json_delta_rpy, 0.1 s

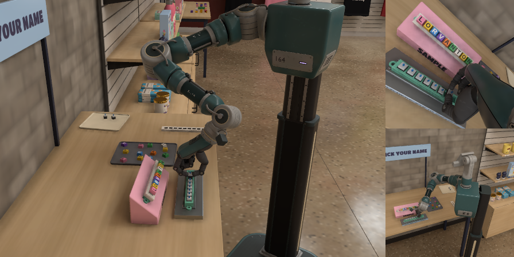R 443 -141 39, 0 0 -100, 55 -84 0, 3, tips 18 33 106, 18 58 108, 6 44 63, -10 42 56, -22 42 51. Base. Camera 1329 456 678, -76 -51 -41, -56 83 2

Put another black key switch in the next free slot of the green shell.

{"arm": {"position": {"x": -0.2, "y": -0.8, "z": -0.8}, "rotation": {"roll": -0.1, "pitch": -1.3, "yaw": 0.0}, "grip": 0.00}}
